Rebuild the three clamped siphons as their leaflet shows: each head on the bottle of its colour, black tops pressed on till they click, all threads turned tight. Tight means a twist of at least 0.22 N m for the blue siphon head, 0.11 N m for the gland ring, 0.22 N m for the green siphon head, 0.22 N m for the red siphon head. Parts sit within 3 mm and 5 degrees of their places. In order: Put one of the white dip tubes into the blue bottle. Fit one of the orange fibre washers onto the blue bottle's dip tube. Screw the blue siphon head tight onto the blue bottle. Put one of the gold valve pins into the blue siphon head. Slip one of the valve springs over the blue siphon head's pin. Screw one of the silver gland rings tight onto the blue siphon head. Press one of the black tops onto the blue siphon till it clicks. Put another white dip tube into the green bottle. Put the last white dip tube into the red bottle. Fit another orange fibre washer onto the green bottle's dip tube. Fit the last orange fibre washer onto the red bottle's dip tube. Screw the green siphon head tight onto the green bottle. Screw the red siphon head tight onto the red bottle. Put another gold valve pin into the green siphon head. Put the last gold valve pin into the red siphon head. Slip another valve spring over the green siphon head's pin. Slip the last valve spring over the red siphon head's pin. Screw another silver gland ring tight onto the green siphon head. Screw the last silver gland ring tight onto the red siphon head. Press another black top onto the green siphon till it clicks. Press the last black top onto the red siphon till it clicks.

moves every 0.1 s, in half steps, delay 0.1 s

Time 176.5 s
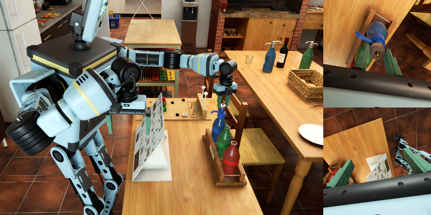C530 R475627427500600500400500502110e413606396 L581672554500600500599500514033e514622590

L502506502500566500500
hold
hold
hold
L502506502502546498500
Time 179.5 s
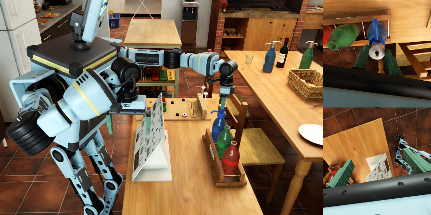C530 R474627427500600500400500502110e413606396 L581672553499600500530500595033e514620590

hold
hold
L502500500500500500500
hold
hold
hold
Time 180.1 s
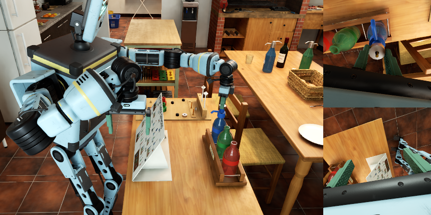C530 R474627427500600500400500502110e413606396 L581672553499600500535500594033e514620590

L500500500
hold
hold
hold
L500500500500500500510
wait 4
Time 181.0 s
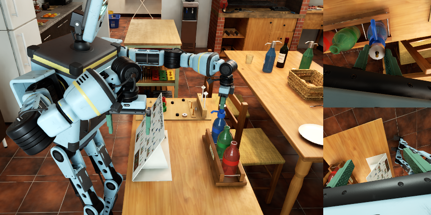C530 R475627427500600500400500502110e413606396 L581672553499600500535500594033e514620590

hold
hold
L502502500500474500500
L502504502500432500500
L502504502500406500500
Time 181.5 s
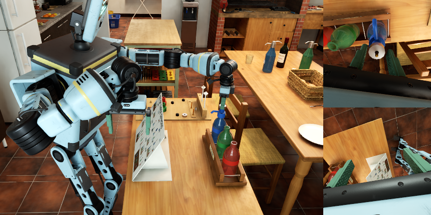C530 R475627427500600500400500502110e413606396 L582672554500600500520500598043e514620590

L500502502500400500500
L500500498500400500500
L500500500500398502500e500496500
L500500500500400502500
L502500500500400500500
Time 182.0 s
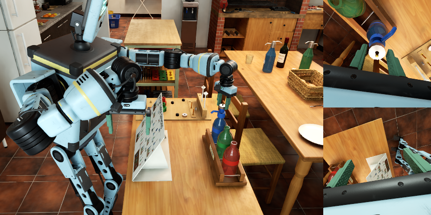C530 R475627427500600500400500502110e413606396 L582673554499600500432499574043e514620590

L500500500500400500500
L498502500500398500500
L500500500500398500500
L500500500500400500500e498496498
L500500500498398502500
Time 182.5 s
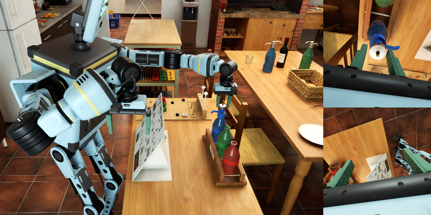C530 R475627427500600500400500502110e413606396 L582672554500600500401500488043e514621590

L500498500498400500500
L500504500500400502500
L500500500500398502500
L500500498500398502500e500496500
L500500502500400500500
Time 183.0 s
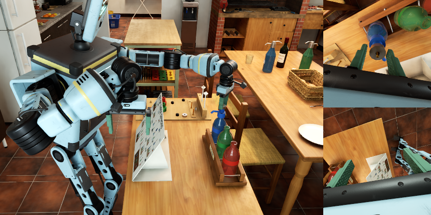C530 R475627427500600500400500502110e413606396 L582672554499600500452499412043e514622590

L500500502500398500500
L500498500500400500500
L500500498500400502500
L500502498500398502500
L500502500500424500500
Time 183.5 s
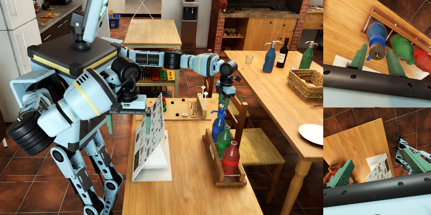C530 R475627427500600500400500502110e413606396 L582672554499600500544500410043e514622590

L500500502500466500500
hold
L500500500500500500460
L500500500500502500460
L500500500500502500460
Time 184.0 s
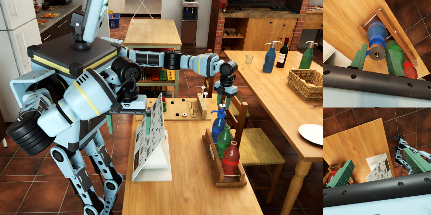C530 R475627427500600500400500502110e413606396 L582673554499600500565501424035e514622590

L500500500500500500490
L500500500500500500490
L500500500500526500490e500492502
L500500500500568500500
L500500500500594498500
L500500500500600498500
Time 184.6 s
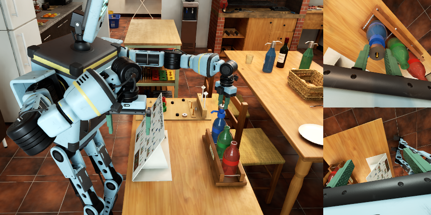C530 R475627427500600500400500502110e413606396 L582672554499600500544500410033e514621590

L500500502500602500500
L500500502500600500500
L500500502500602498500e500494504
L500500502500602498500
L500500504500600500500
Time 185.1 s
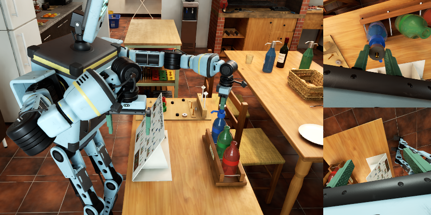C530 R475627427500600500400500502110e413606396 L582673553500600500453500412033e514621590

L500500504500600500500
L500500504500600498500
L500500506500600498500
L502500506500600498500
L502500506502600498500e500492500
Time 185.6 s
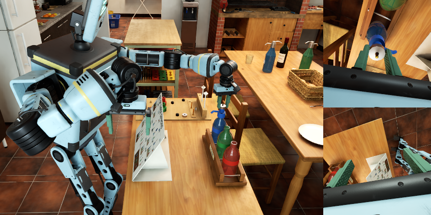C530 R475627427500600500400500502110e413606396 L581673553499600499401499488033e514622590

L502500506502600498500
L504500506500600498500
L504500504500600498500
L504500504500600496500
L506500504500602496500
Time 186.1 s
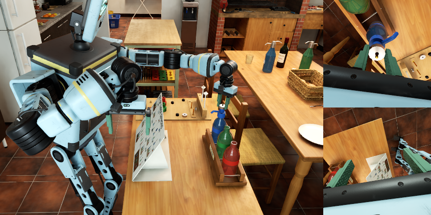C530 R474627427500600500400500502110e413606396 L581673553498600500439499579033e514621590

L506500504500602498500
L506500504498600498500e502494506
L506500502498600498500
L506500502498574498500
L506500502498532498500
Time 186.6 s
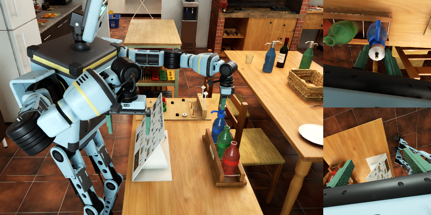C530 R474627427500600500400500502110e413606396 L581673554498600501527500596033e514621590

L506500500498508498500
hold
L502500500500500500500
hold
hold
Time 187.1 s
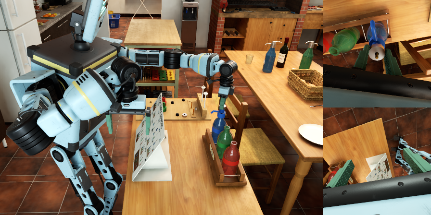C530 R475627427500600500400500502110e413606396 L581673554498600501536500593033e514620590

hold
hold
L500500500500500500500
hold
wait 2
L500500500500500500510
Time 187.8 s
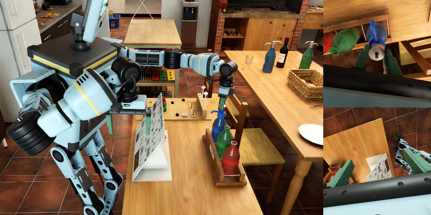C530 R475627427500600500400500502110e413606396 L581673554498600501536500593033e514621590

L500500500500500500509
hold
hold
L502500500498488498500
L502500500498456498500
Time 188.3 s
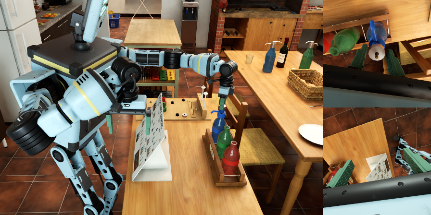C530 R475627427500600500400500502110e413606396 L581673554499600501535500594042e514621590

L504500500500428500500
L504500500500410500500
L500500498500402500500
L500500500500398500500
L500500500500396500500e500496502
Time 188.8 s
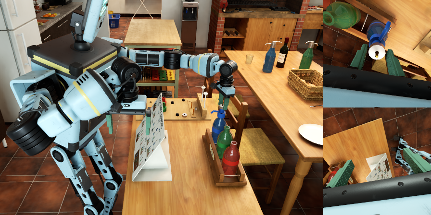C530 R475627427500600500400500502110e413606396 L582673554500600500461500592042e514621590

L500500500500396502500
L500498500500396502500
L500500500500396500500
L500500502500396500500
L500500502500396500500
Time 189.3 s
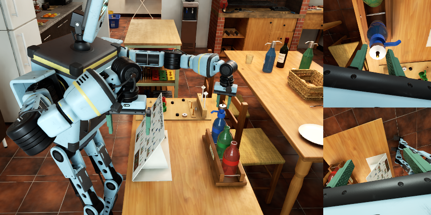C530 R475627427500600500400500502110e413606396 L582673554500600500402500519042e514622590

L500500500500398500500e500496500
L500500498500396502500
L500498500498394502500
L498502500498396500500
L500502502500398500500
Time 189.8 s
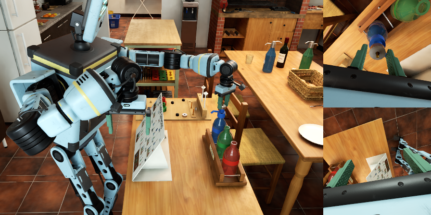C530 R475627427500600500400500502110e413606396 L582673554499600500430499429042e514622590

L500500500500396502500e500496496
L500500498500396502500
L500498500500396500500
L500500500500396500500
L500500502500396500500
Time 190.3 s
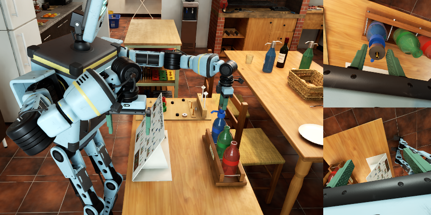C530 R475627427500600500400500502110e413606396 L582673554500600500530500404042e514622590

L500500498500396502500
L500500500500396502500e500498500
L500500498498398500500
L502500502500426500500
L500498500500468500500
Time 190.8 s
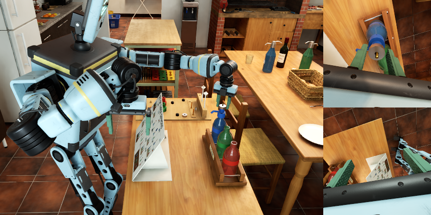C530 R475627427500600500400500502110e413606396 L582673554499600500591500459042e514623590

hold
L500502500500500500460
L500502500500502500460
L500500500500502500460
hold
